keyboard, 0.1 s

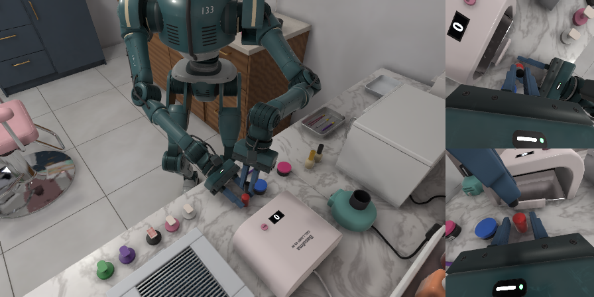R 61 688 476, 72 35 -60, -64 0 -77, 41. L 64 618 475, -17 94 -29, -86 0 52, 16. Camera 714, -1 71 71, 100 1 0

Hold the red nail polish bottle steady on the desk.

L> x4
